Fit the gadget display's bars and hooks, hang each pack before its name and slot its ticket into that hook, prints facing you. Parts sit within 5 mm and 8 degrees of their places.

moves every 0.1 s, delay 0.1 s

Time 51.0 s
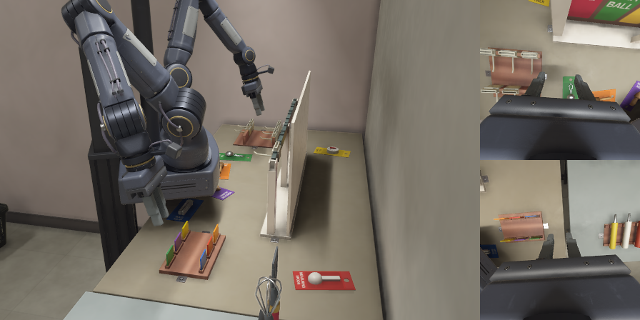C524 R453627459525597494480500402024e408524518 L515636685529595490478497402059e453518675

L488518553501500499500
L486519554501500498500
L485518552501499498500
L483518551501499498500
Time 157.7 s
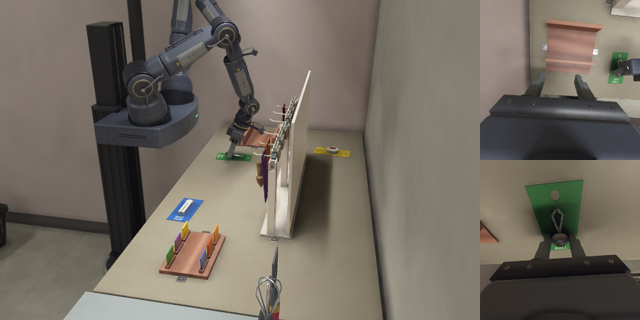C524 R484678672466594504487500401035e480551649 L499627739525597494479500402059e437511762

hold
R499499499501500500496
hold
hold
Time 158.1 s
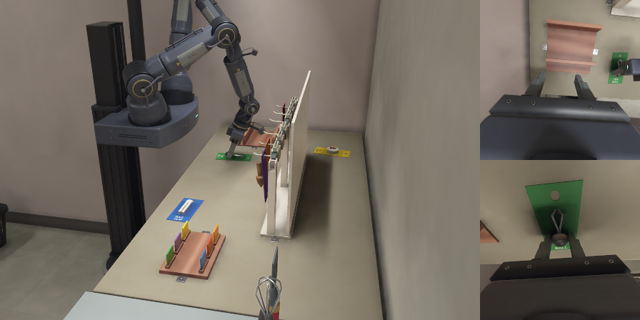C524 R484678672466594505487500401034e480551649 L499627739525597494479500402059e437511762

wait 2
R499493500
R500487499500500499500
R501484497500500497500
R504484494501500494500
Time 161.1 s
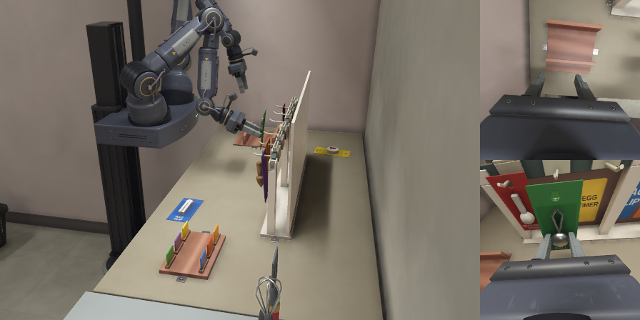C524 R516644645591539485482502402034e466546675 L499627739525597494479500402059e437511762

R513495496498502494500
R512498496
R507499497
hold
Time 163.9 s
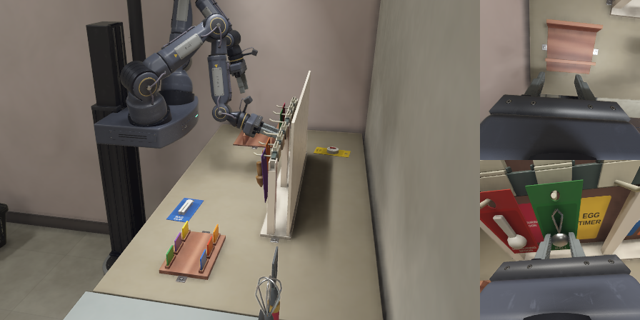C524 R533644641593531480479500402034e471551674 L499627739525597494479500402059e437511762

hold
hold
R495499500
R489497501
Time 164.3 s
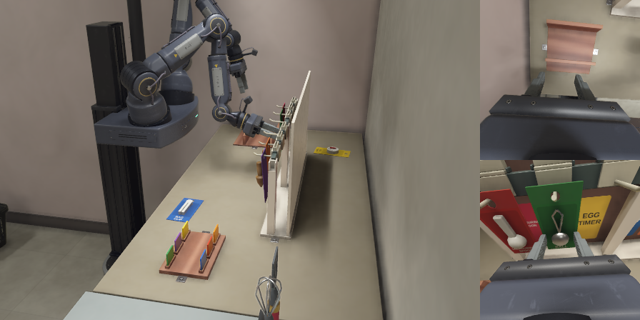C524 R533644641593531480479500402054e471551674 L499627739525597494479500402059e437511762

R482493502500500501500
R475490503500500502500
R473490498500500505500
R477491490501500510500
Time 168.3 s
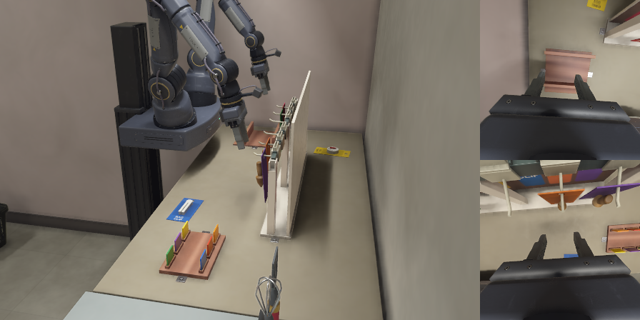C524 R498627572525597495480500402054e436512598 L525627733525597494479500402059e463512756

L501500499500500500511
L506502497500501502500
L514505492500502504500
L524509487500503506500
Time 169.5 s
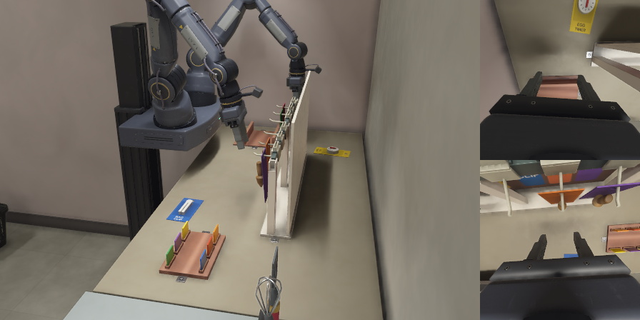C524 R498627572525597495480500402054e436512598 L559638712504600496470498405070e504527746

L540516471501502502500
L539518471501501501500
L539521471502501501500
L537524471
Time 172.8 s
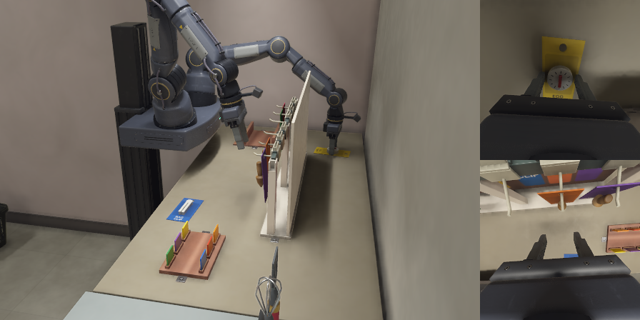C524 R498627572525597495480500402054e436512598 L593679684501600500466500406060e535577716

L499499500500499500496
L499499500500500500496
L499499501500500500496
L499499501500500500496
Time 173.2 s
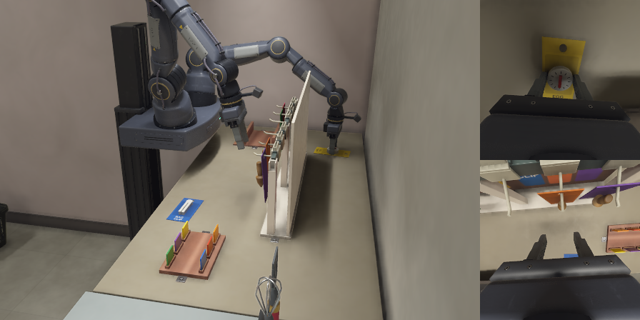C524 R498627572525597495480500402054e436512598 L593679684500600500466500406052e535578716

L499499501500500500496
hold
L499499501500500500496
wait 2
L498499501500500500506
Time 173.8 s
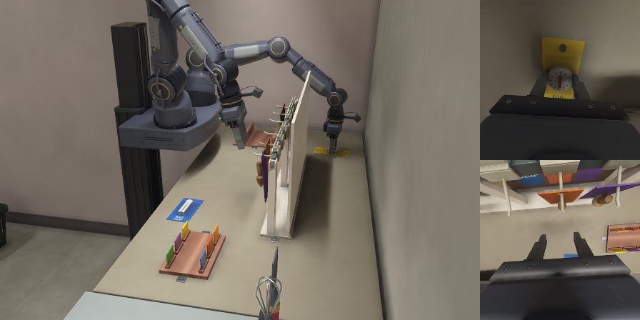C524 R498627572525597495480500402054e436512598 L593679684500600500466500406048e535578716

hold
hold
hold
L499495500
L499489500
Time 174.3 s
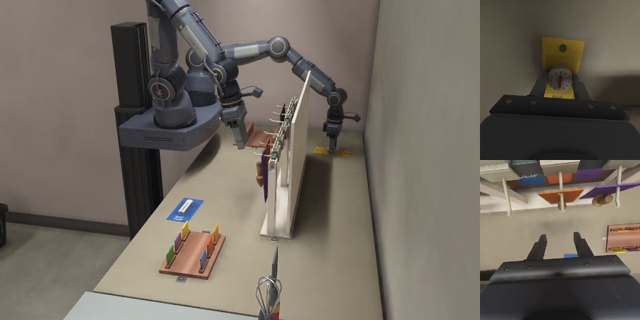C524 R498627572525597495480500402054e436512598 L593679684500600500466500406048e535577716

L497481504
L493473510
L487465518499500499500
L480461526499499498500
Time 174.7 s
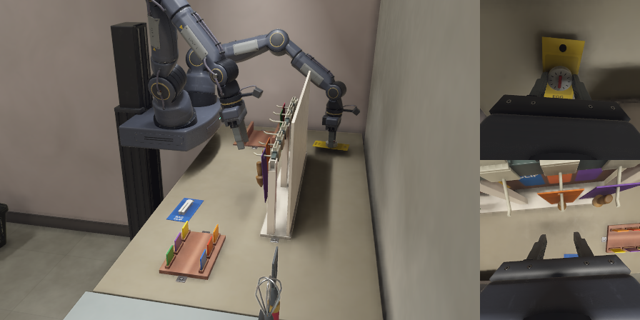C524 R498627572525597495480500402054e436512598 L591670687500600500466500406048e534571718

L474459532499499498500
L472461532500499497500
L471462533500499496500
L469465533499499495500
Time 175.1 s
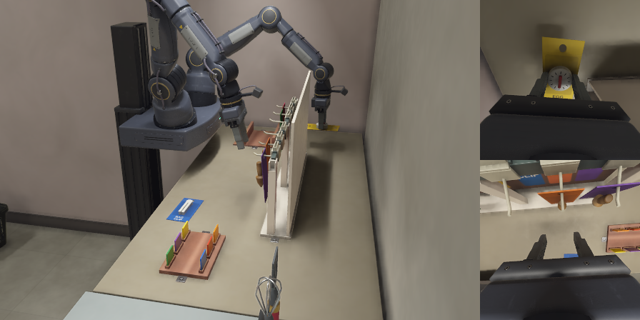C524 R498627572525597495480500402054e436512598 L581654699505600499467501406048e526549729

L468465534499499495500
L467466534499499494500
L467468532499498494500
L465468533499498493500
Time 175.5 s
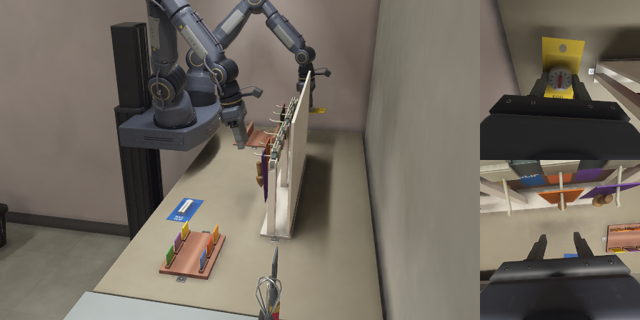C524 R498627572525597495480500402054e436512598 L568640713514599498469502405048e511531740

L465468534499498492500
L466468533499498492500
L467468532500498492500
L467468532500497492500
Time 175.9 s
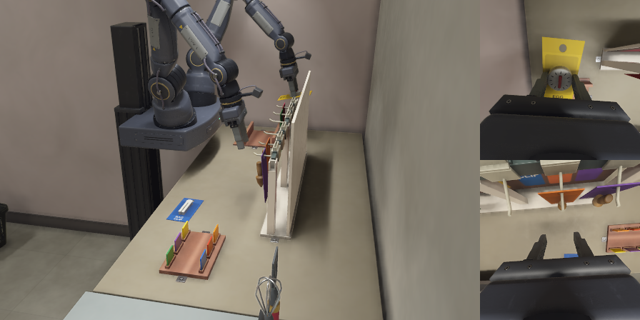C524 R498627572525597495480500402054e436512598 L554627727525597497472504404048e489518750

L467467532500497491500
L470469529500497492500
L476475523501498494500
L484482516501498496500
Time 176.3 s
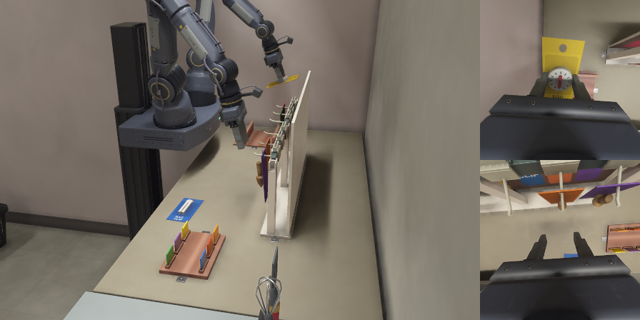C524 R498627572525597495480500402054e436512598 L541614739537593498477507403048e463511756

L491490509501499497500
L497496503500500499500
L499499501
hold
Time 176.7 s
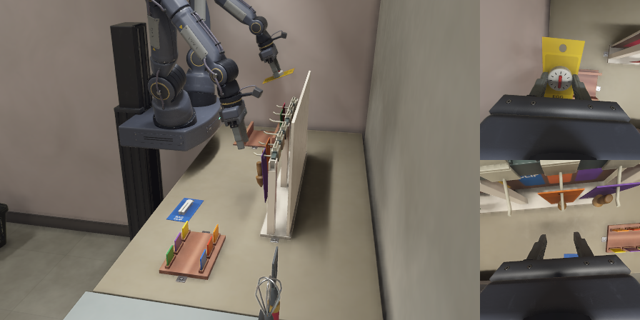C524 R498627572525597495480500402054e436512598 L538610742540592499478509403048e452511756

hold
B500498499
B499492496
B498484493
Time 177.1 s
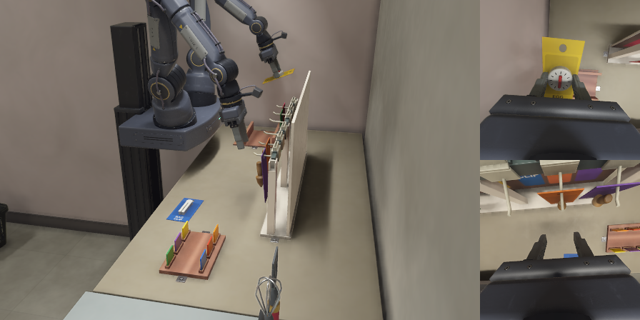C524 R498627572525597495480500402054e436512598 L538611742540592499478508403048e452511756

B496474489
B495465485
B494457480
B493451477
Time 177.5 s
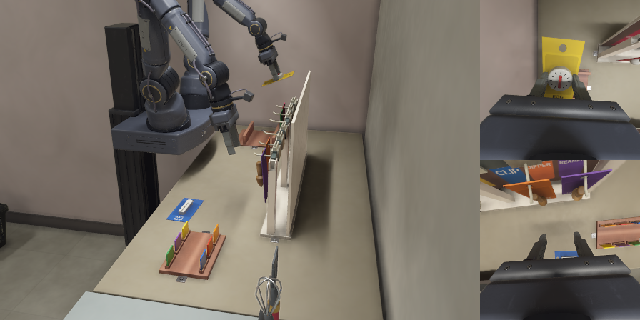C524 R490627558525597494476500403054e430512588 L536611727540592497474508404048e451511746

B492444475
B491439473
B490434470
B490433469
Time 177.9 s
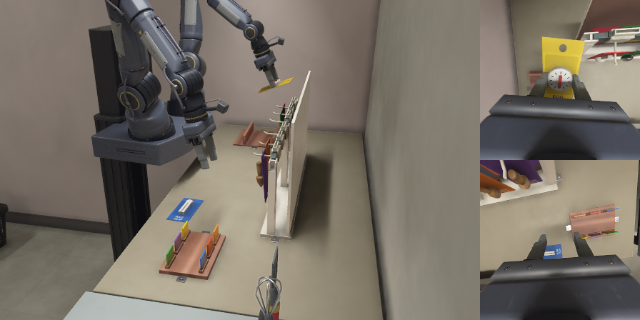C524 R472627531524597492469500405054e415512567 L531611696540592494467509406048e448511723

B489429467
B489428467
B488426467
B489428468
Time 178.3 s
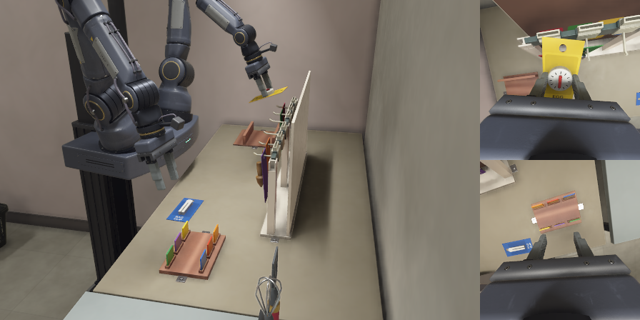C524 R446627500523597490460500408054e394512541 L521611658539592491458509410048e441511693

B490432469
B490434469
B491440472
B492445475
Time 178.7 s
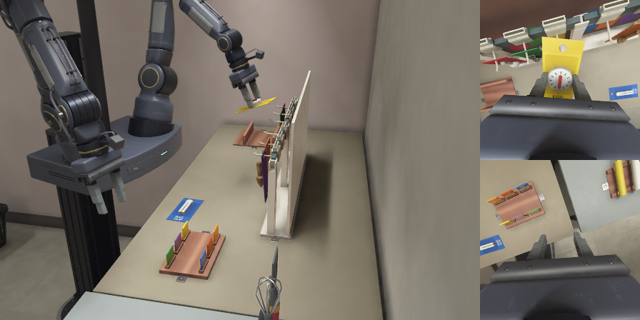C524 R419627472523597488452500412054e371512517 L507610623538592487450509414048e431511665

B493451478
B494458481
B495466484
B496474488
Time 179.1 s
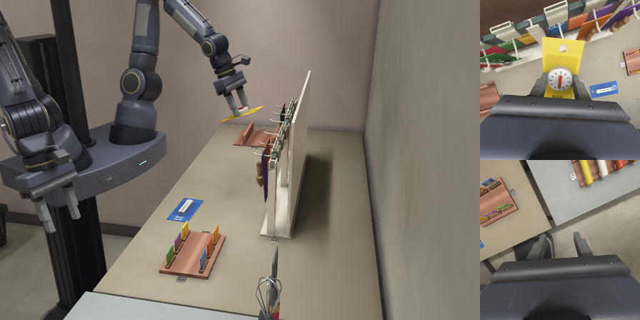C524 R399627454522597486447500415054e352512502 L496610599537592485445509417048e422511645

B498483492
B499492497
L501500502
hold
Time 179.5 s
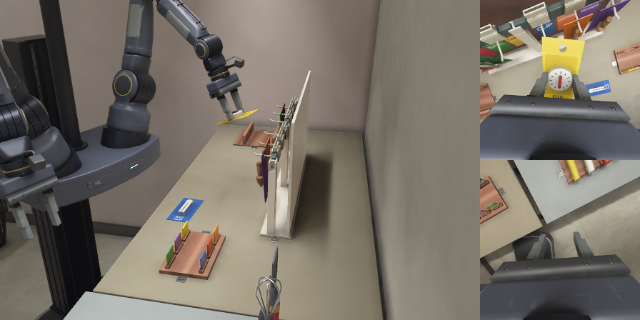C524 R393627449522597486445500416054e345512496 L493610592537592484443509418048e419511637

hold
hold
L501500502499499498500
L504500506498498496500
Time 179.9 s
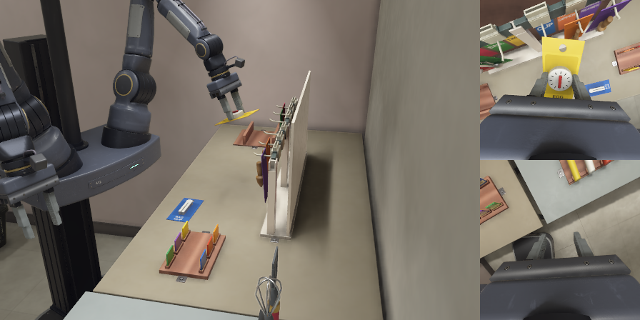C524 R393627449521597486445500416054e345512496 L493610592537592484444509418048e419511637

L508501512497497492500
L511502516495496489500
L513502520493495486500
L513500523493495485500
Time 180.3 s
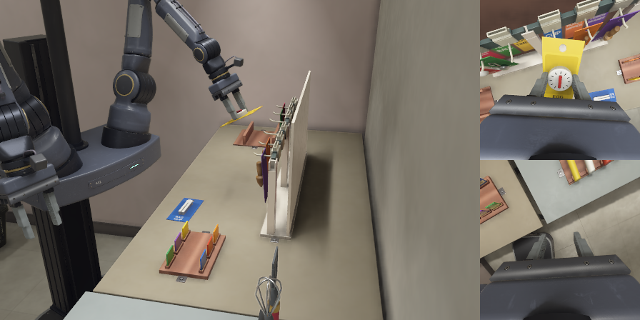C524 R393627449521597486445500416054e345512496 L497611597549585481449510415048e417511638

L510499521494496487500
L506499516495498490500e498497491
L505499512496499492500e501496487
L505500513496498492500e504497486
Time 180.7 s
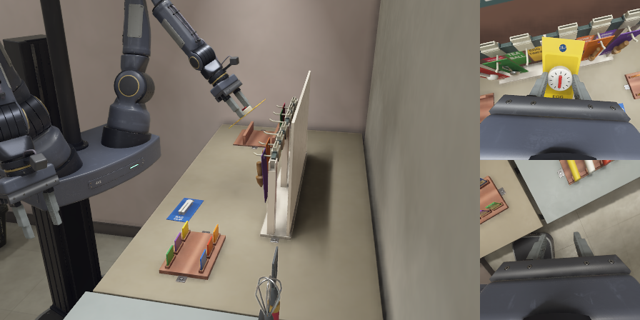C524 R393627449521597486445500416054e345512496 L501611605564574477455512412048e414510636

L507501517495497489500e510499492
L508502523493496485500
L509503525492496483500
L508505522492496484500
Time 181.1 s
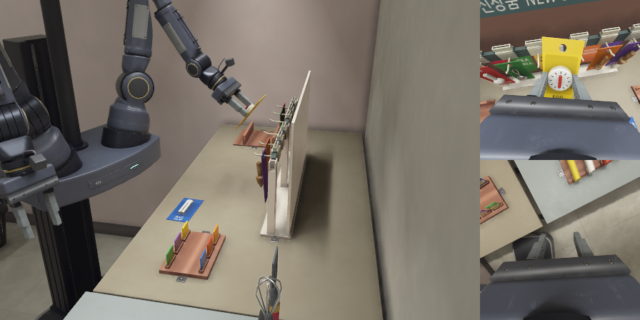C524 R393627449521597486445500416054e345512496 L504612612576559474460511409048e419510633

L508509520492496483500
L508512516492496483500
L508516513492496483500
L507519510492496483500
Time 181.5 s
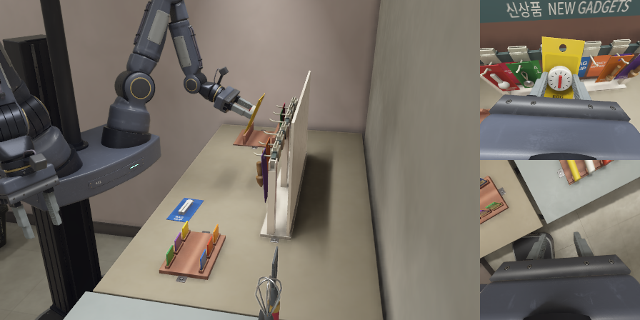C524 R393627449521597486445500416054e345512496 L507616619588540473467509406048e436517642

L507523507492496483500
L507525505491495483500
L507528502491495484500
L506529500492495485500e533578526
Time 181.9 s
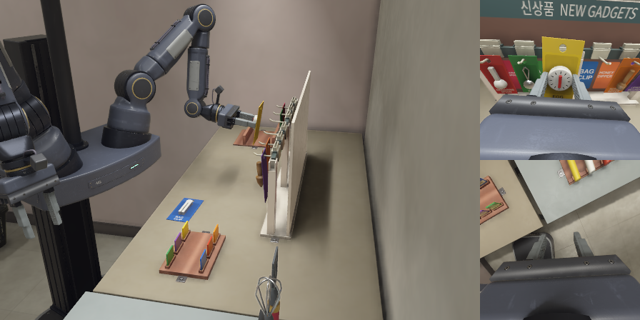C524 R393627449521597486445500416054e345512496 L511627622596512476475504403048e459541656

L508524498494496488500
L509516498496498492500
L511508496498499495500
L511502497
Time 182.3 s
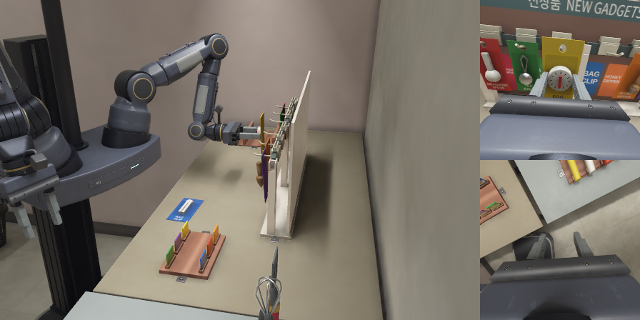C524 R393627449521597486445500416054e345512496 L515636622598495480480500402048e469567664

L507499498499500500500
hold
hold
hold
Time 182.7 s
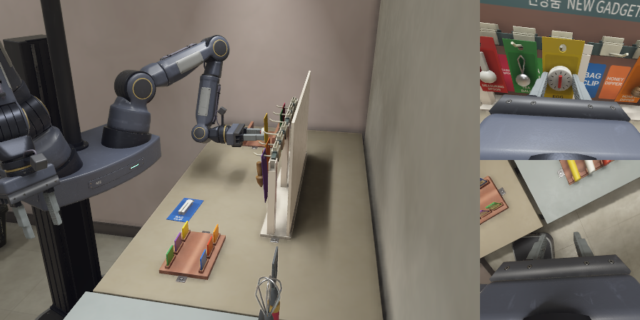C524 R393627449521597486445500416054e345512496 L518636621598494481480499402048e471568663

hold
hold
L499500499
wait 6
L502499501
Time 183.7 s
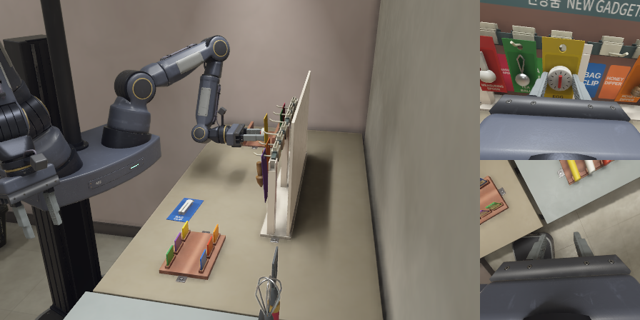C524 R393627449521597486445500416054e345512496 L518636620598494480480499402048e471569663

L505499501
L508500501
L510501500501500500500
L511502499
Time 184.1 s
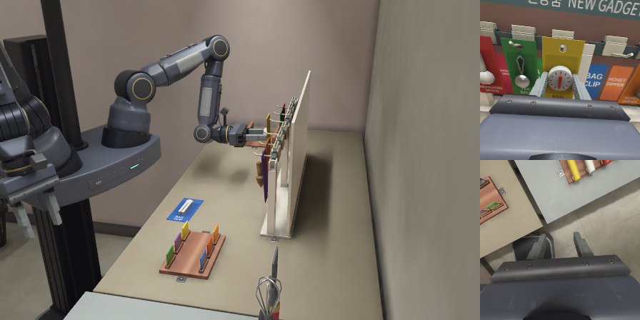C524 R393627449521597486445500416054e345512496 L521637621598494480480499402048e471568662

L511503498
L510502498
L510501498
L509501498
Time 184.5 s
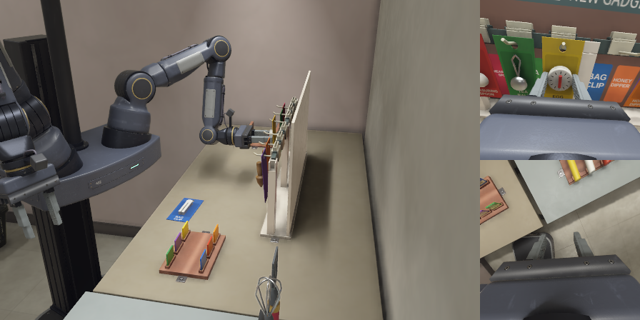C524 R393627449521597486445500416054e345512496 L526638620598494480480500402048e472569661

L506503498
L502502499
L500500500
hold
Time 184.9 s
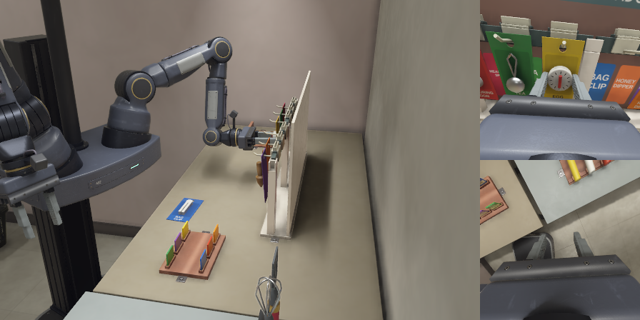C524 R393627449521597486445500416054e345512496 L528639619598494481480500402048e473570660

hold
hold
L499499500500500500520
hold
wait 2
